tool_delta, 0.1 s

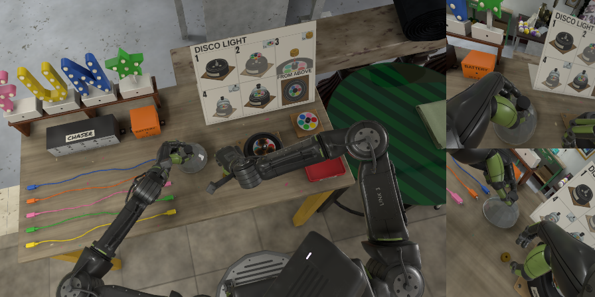R -30 1006 379, -1 100 1, -47 -1 88, 36, tips 15 21 124, 23 72 125, 6 73 125, -10 40 64, -21 39 57. L -154 990 440, 70 61 38, 48 0 -88, 10, tips 15 -29 124, 15 -63 126, 6 -45 63, -10 -43 56, -22 -42 51. Base. Camera 1084, -4 91 41, 100 4 0

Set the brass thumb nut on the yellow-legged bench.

R500500494500500500500t500499500i500500500m500500500r500500502l501500501 L500500500500500500490t501489497i502511497m500500500r500500500l500500500 B500500500
